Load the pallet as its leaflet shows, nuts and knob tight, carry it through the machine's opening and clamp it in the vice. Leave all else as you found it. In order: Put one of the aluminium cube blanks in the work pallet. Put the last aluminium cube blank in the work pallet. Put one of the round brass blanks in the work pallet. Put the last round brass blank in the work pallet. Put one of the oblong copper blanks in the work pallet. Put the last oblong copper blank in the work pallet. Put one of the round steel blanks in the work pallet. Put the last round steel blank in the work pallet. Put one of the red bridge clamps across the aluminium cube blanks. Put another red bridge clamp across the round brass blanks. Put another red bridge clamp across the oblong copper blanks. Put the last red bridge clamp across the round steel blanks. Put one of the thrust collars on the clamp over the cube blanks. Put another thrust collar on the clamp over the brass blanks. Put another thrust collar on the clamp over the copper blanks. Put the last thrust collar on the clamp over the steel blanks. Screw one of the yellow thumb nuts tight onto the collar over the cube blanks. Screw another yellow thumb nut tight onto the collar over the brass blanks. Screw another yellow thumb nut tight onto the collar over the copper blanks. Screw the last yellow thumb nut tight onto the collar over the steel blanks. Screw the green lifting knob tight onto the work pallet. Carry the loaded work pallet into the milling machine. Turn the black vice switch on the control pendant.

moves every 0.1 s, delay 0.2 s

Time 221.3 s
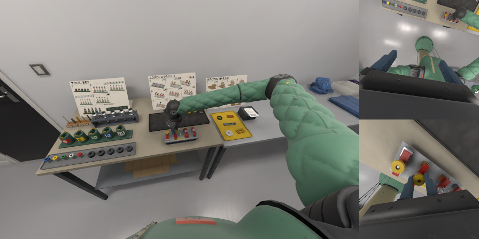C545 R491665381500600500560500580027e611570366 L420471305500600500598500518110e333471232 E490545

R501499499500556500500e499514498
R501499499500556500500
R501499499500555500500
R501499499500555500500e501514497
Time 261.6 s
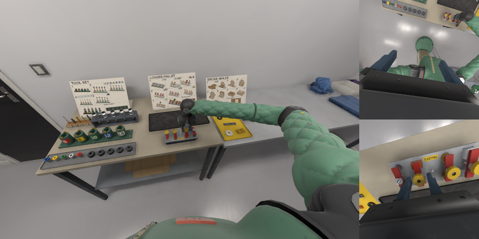C545 R511665384500600500404500472040e631599348 L419471305500600500598500518110e333472232 E490545

R500498500500445500500
R501498499500444500500
R501499498500445500500
R501498499500445501500
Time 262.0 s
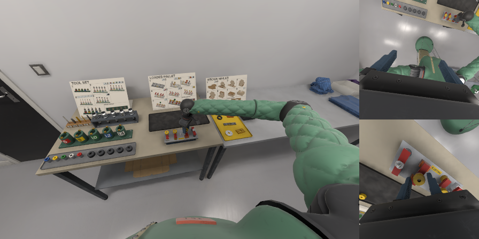C545 R511666384500600500457500410040e631593350 L419471305500600500598500518110e333471232 E490545

R501499499499445500500e496488507
R501498499500445500500
R500498500500446500500
R501498499500445500500
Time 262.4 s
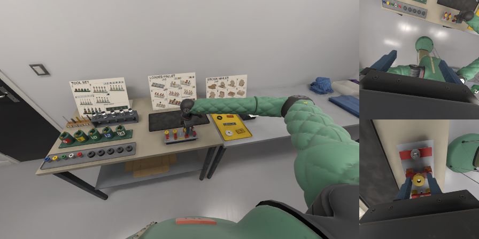C545 R511665384500600500546500411040e630586353 L419471305500600500598500518110e333471232 E490545

R501499499500444500500e495488506
R501499499500444500500
R500498499499445500500
R500499499499446500500
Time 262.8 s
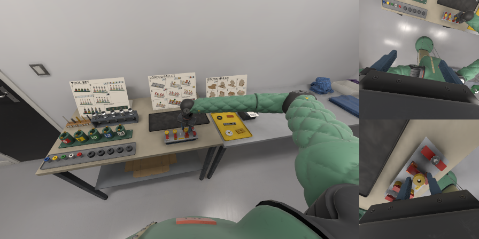C545 R511666384500600500597500475040e630581354 L420471305500600500598500518110e333471232 E490545

R501499499500444500500
R501499499500445501500e496489505
R501498499500445501500
R501498499500452500460
